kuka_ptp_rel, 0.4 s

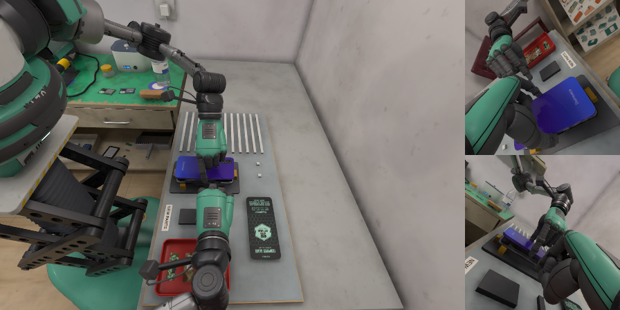R joints 25 40 -28 97 117 -66 -80, 434 -71 70, -1 64 -77, 0 77 64, 0, tips 21 44 80, 18 47 124, 6 44 74, -10 40 66, -22 39 60. L joints 59 44 -64 111 82 -63 -33, 421 32 64, 0 -2 -100, -4 100 -2, 47, tips 14 -5 124, 15 -89 126, 6 -45 63, -10 -43 55, -22 -42 51. Torso joints 218. Base. Camera 457 -335 538, 6 65 -75, 100 -2 6

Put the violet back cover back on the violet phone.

L: PTP_REL {A1 -0.26, A2 -0.02, A3 -0.16, A4 0.04, A5 -0.58, A6 0.40, A7 0.54}
L: GRIP(31.7)
